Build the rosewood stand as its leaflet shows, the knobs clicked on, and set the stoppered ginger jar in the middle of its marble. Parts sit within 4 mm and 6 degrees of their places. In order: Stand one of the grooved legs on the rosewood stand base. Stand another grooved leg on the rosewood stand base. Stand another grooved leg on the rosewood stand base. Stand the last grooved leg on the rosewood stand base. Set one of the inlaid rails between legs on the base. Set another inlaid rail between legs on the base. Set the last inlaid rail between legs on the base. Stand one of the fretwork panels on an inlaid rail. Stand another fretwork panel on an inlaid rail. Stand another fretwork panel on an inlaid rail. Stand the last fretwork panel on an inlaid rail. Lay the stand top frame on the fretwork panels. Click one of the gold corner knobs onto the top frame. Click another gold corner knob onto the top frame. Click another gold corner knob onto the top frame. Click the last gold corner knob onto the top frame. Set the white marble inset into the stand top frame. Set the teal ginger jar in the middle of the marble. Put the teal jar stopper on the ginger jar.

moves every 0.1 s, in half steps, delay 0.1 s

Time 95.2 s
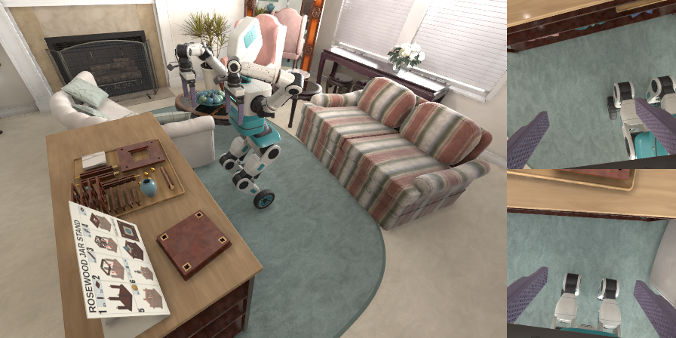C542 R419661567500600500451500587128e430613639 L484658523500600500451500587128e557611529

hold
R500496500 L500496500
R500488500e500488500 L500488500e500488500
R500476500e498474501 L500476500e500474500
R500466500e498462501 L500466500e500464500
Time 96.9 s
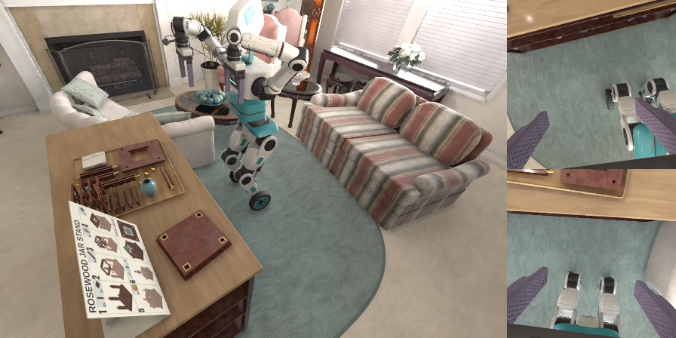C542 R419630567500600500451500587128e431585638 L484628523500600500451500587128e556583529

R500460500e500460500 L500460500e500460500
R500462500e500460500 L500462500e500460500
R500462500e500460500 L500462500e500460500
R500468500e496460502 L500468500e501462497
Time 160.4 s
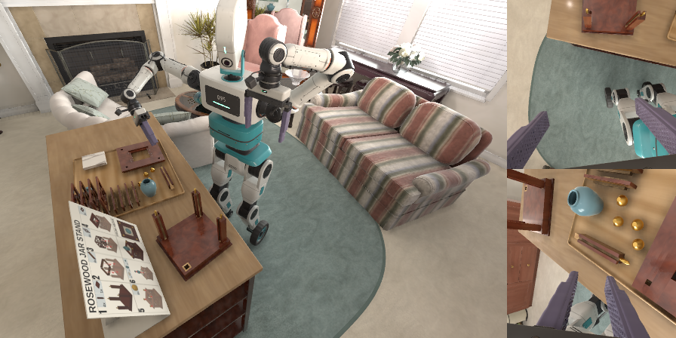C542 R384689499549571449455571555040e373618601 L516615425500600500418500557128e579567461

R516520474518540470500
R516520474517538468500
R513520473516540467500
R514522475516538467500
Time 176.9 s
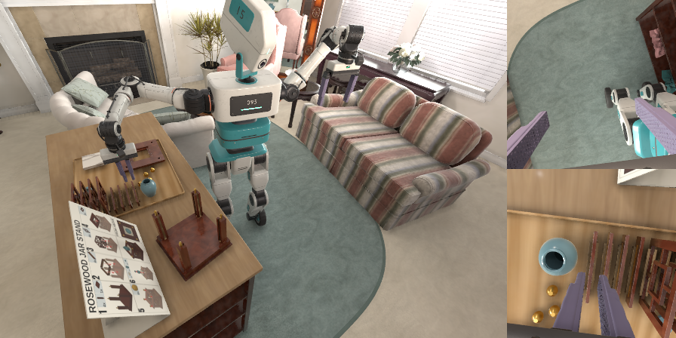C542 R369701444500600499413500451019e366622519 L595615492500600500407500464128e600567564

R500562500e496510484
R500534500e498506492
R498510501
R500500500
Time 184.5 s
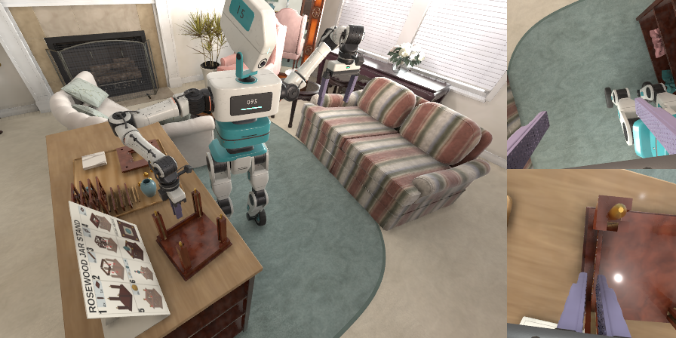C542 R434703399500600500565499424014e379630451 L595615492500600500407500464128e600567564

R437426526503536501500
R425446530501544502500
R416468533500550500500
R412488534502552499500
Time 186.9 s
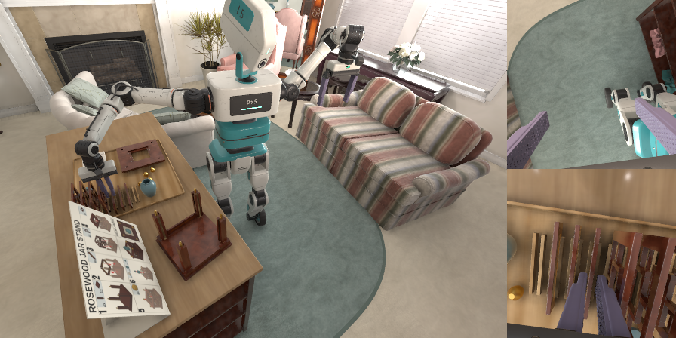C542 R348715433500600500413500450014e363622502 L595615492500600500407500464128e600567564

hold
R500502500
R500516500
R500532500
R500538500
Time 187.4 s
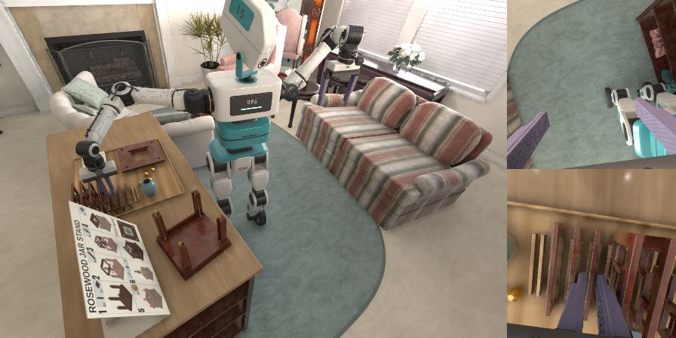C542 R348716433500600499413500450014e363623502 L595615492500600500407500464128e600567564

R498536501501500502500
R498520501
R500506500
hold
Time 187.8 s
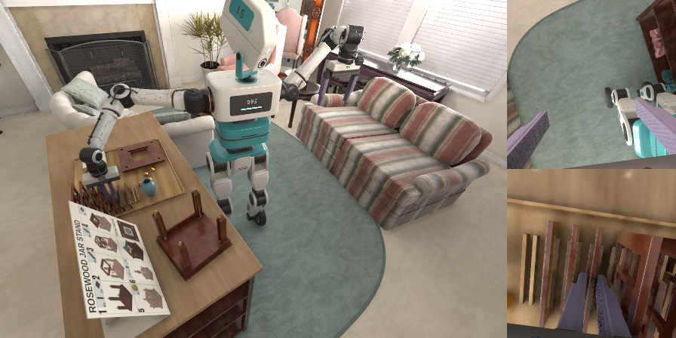C542 R348723433499600500413499450014e363623499 L595615492500600500407500464128e600567564

R500500500500500500486
hold
hold
hold
hold
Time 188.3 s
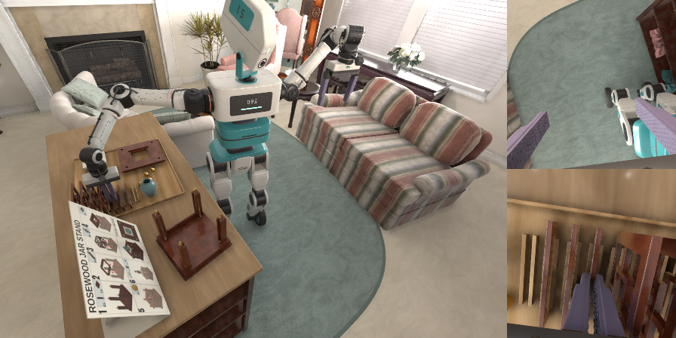C542 R348723433499600500413499450006e363623499 L595615492500600500407500464128e600567564

hold
R500462500e500502518
R500424500
R500404500
R504400498
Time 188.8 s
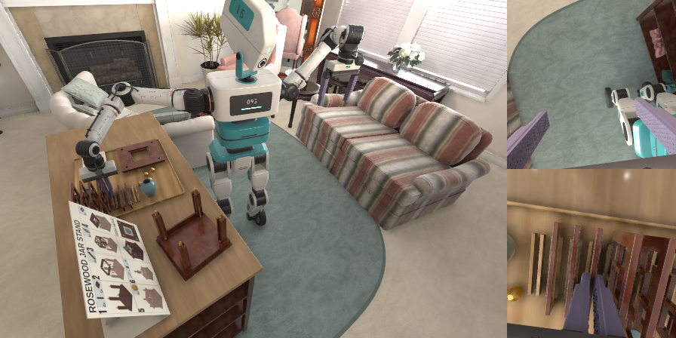C542 R348715432499600500413499450006e363623502 L595615492500600500407500464128e600567564

R517404489502498499500
R533412476502496499500
R556434460502496499500e498504470
R573456446502494499500
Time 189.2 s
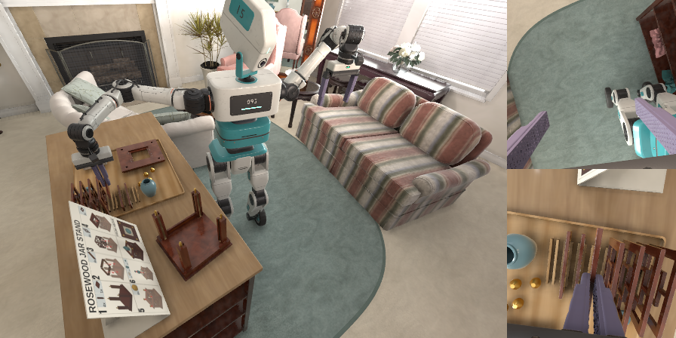C542 R351694430499600500414499449006e364620504 L595615492500600500407500464128e600567564

R580466438500494500500
R581470440500494500500
R581470440499494498500
R581470440499494498500
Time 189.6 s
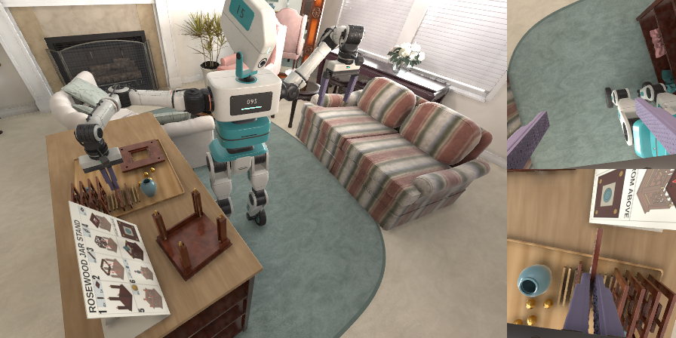C542 R368685417499600500416499445006e364621492 L595615492500600500407500464128e600567564

R581470440499494498500
R581468440500494500500
R581468440500494500500
R581470440500492500500
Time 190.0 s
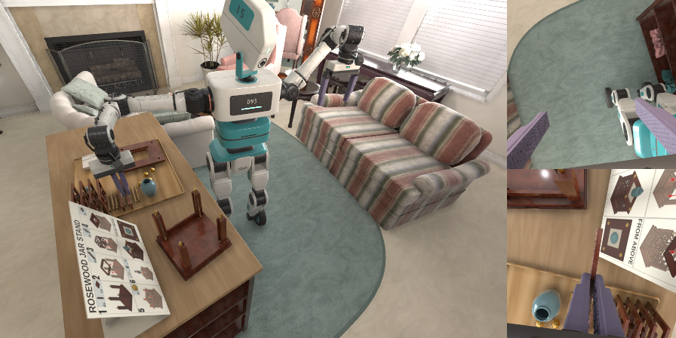C542 R386678404499600500419499441006e367623476 L595615492500600500407500464128e600567564

R580470441500494500500
R580470441499494498500
R581472440499494498500
R583476439498494501500
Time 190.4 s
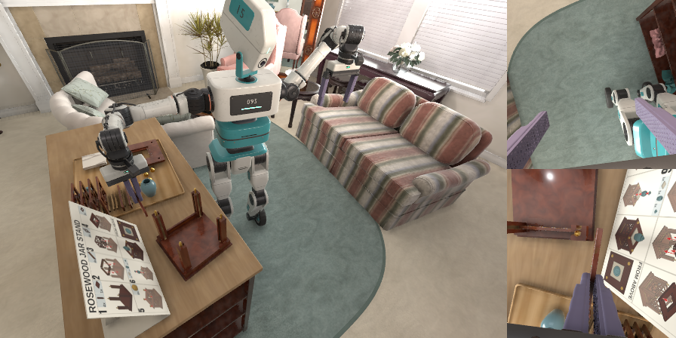C542 R404672391500600500422500437006e375625457 L595615492500600500407500464128e600567564

R583484439498492501500
R581492440498494501500e567492434 Le500502500
R576500442498494501500e565490444
R568504449e558494456
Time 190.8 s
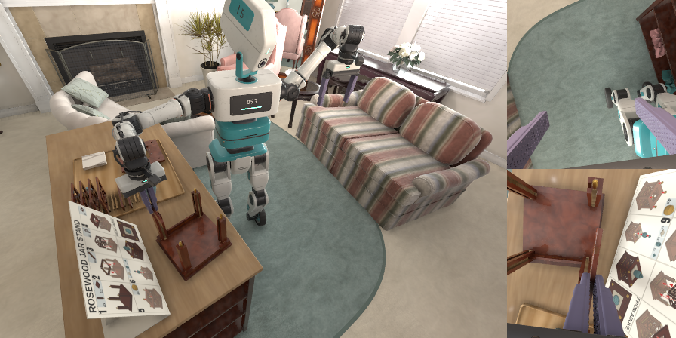C542 R425668376499600500426500433006e390624440 L595615492500600500407500464128e600567564

R552514462499496498500
R535522473
R519518485
R506506495
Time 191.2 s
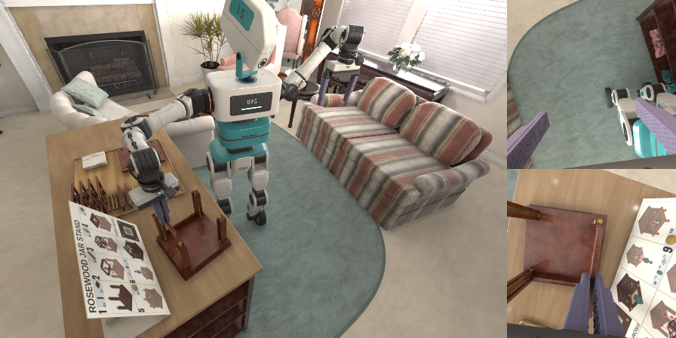C542 R436671368500600501427500431006e401624432 L595615492500600500407500464128e600567564

hold
hold
R497506499500498500500
R497512499
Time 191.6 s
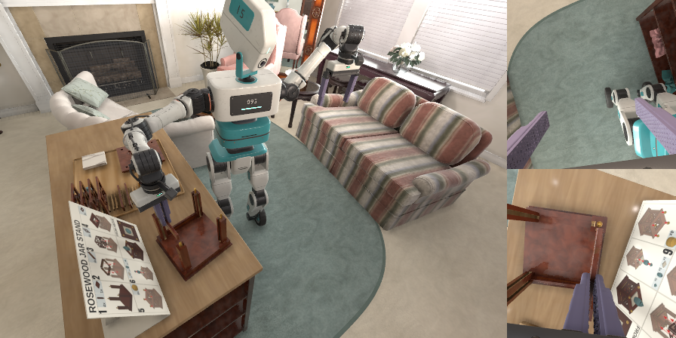C542 R436671368500600500427500431006e402624432 L595615492500600500407500464128e600567564

R497522499
R498528501
R500528500
R500524500
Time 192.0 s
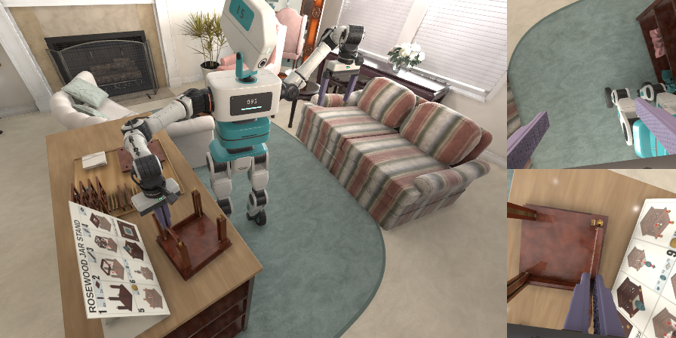C542 R435677368500600500428500431006e401626432 L595615492500600500407500464128e600567564

R500524500
R500526500
R500542500
R500560500
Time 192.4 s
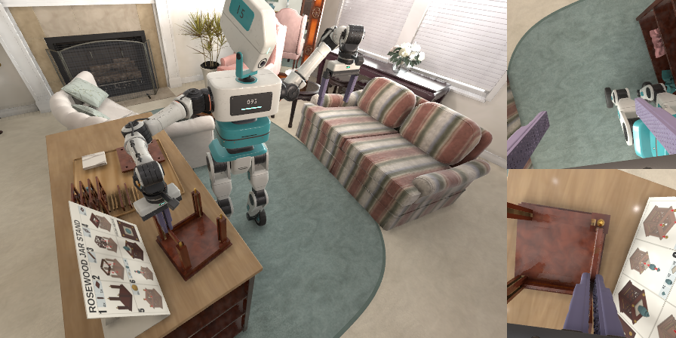C542 R435683368500600500428500431006e400628433 L595615492500600500407500464128e600567564

R500574500
R500580500
R500584500
R500582500e500524504
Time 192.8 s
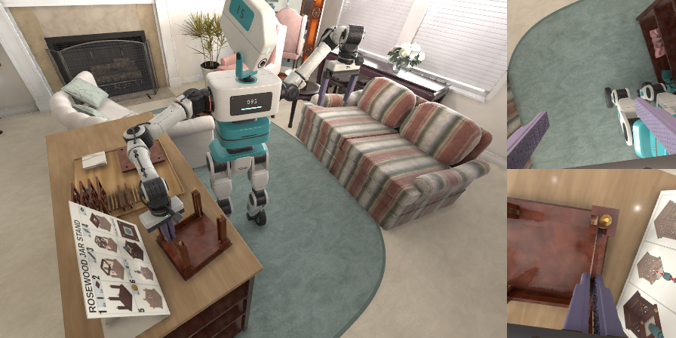C542 R435700368500600500428500431006e400634433 L595615492500600500407500464128e600567564

R500570500e503518501
R500554500e503516501
R500538500
R500526500498500501514
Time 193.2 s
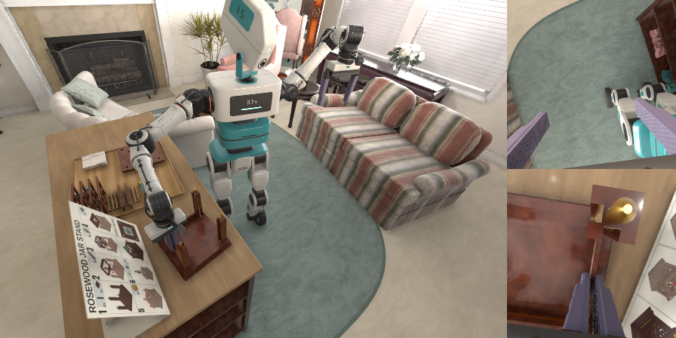C542 R435714368500600500428500431006e400639434 L595615492500600500407500464128e600568564

R500512500
hold
hold
hold
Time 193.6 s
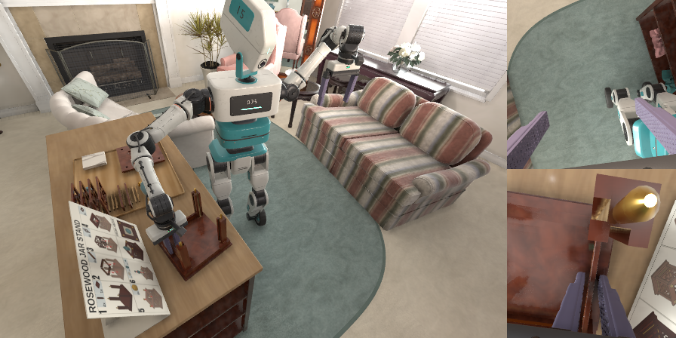C542 R435716368499600500428499431020e401640434 L595615492500600500407500464128e600568564

hold
R499462503
R494422505
R488402511
R481400519502502499500
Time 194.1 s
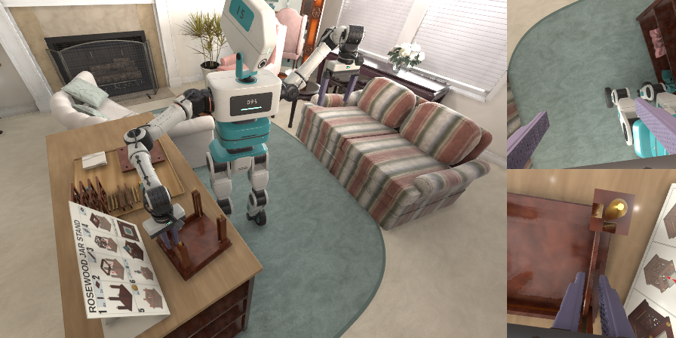C542 R434705369499600499428499431020e399637435 L595615492500600500407500464128e600568564

R478398523
R475398526502502499500e476464515
R471402531500504500500e476464515
R465410536e471470522
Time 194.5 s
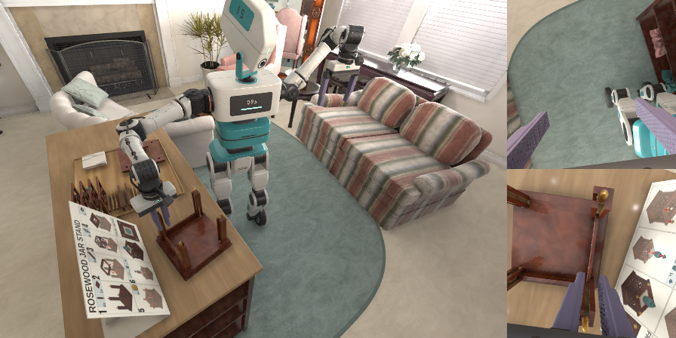C542 R430685373500600499427500432020e393630438 L595615492500600500407500464128e600567564

R449438549503504501500e459480537
R432470565503506501500
R427500572502508499500
R428522574502508499500
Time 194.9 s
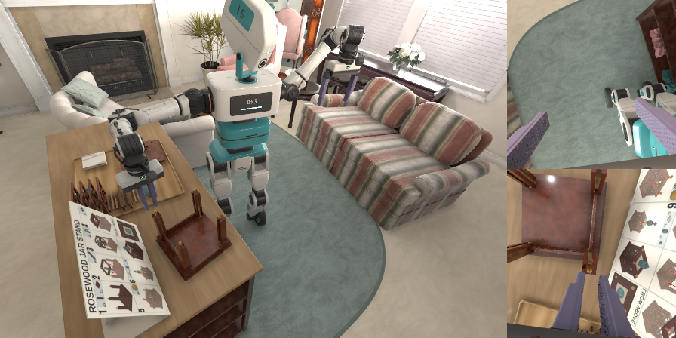C542 R419671384499600499425499434020e383625447 L595615492500600500407500464128e600567564

R430538570502506499500
R431548567500506500500
R432552569500506500500
R434550568503506501500
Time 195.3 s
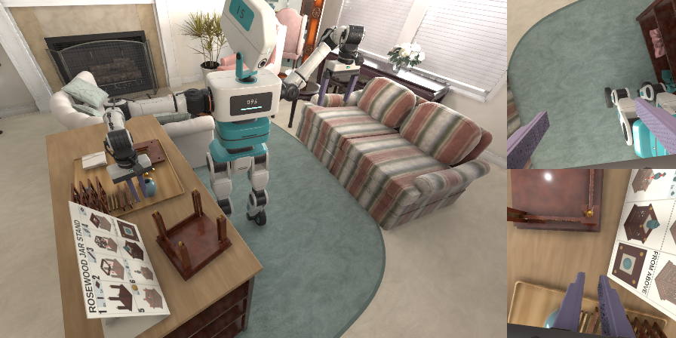C542 R401680402500600499421499439020e370624467 L595615492500600500407500464128e600567564

R433550566502506499500
R433552566500506500500e483488583
R431550567500506500500
R433550566500506500500
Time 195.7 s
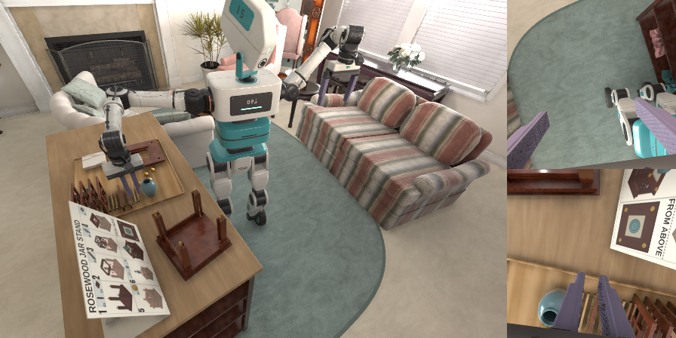C542 R386692417500600499418499443020e364620487 L595615492500600500407500464128e600567564

R432552569502508499500
R433550566500508500500
R434550564500506500500
R439552561501506502500e504500547
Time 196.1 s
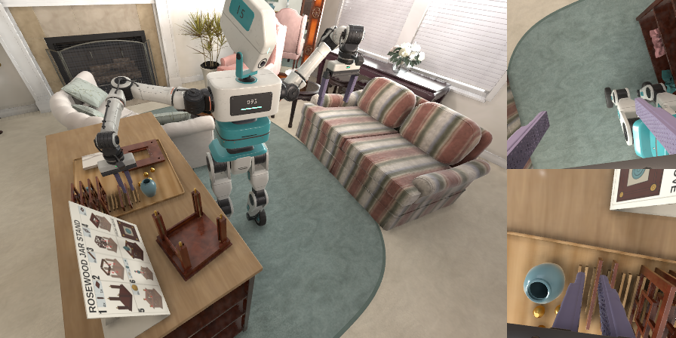C542 R373702430500600499415500447020e364617503 L595615492500600500407500464128e600567564

R454556546e503502528
R470552529500502500500e501502511
R485530515
R496508505
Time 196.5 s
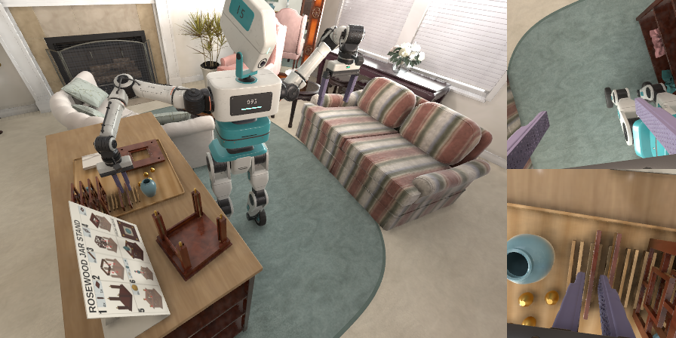C542 R362715440500600500414500450020e364617509 L595615492500600500407500464128e600567564

hold
R500500500
R499504498
R500518500
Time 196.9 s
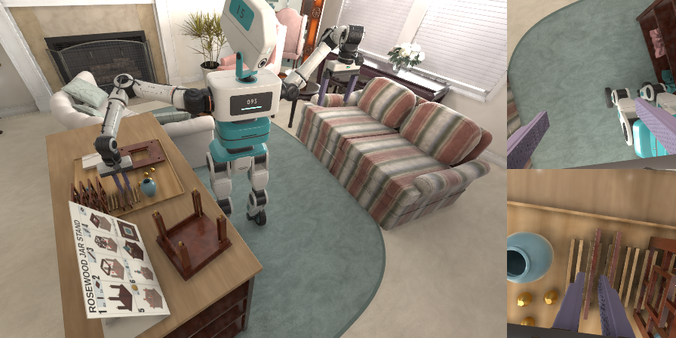C542 R362715441500600500414500450020e364617509 L595615492500600500407500464128e600567564

R500532500
R499538498
R499536498
R500520500
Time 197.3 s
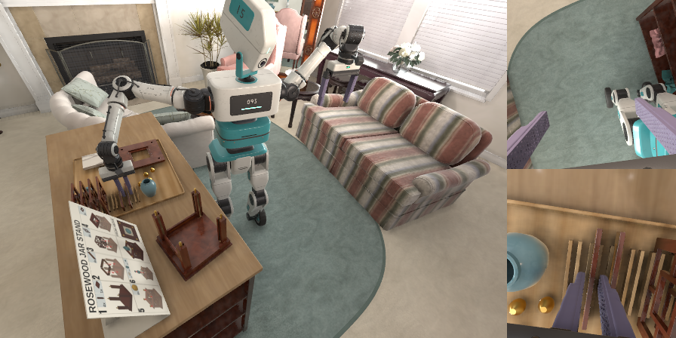C542 R362721440500600500414500450020e364618507 L595615492500600500407500464128e600567564

R501506502
hold
R500500500500502500480
hold
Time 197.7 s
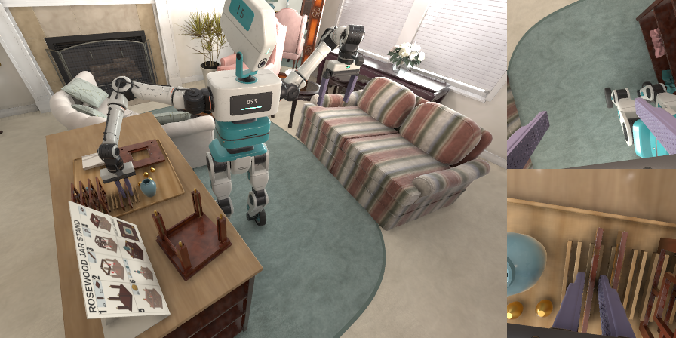C542 R362724441500600500414500450020e364618505 L595615492500600500407500464128e600567564

hold
hold
hold
hold
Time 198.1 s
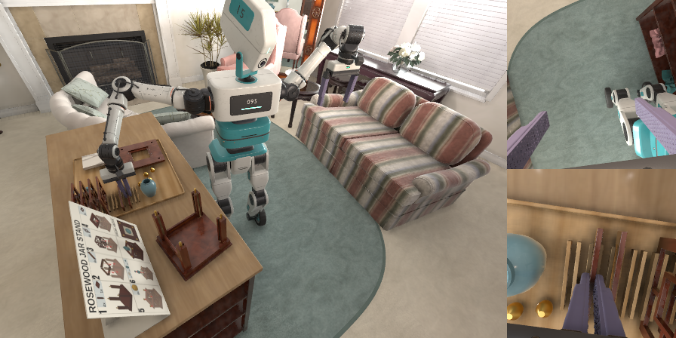C542 R362724441500600500413500450007e364618505 L595615492500600500407500464128e600567564

hold
hold
R509462495500498500500
R522426491e504492525
R542416485501498502500
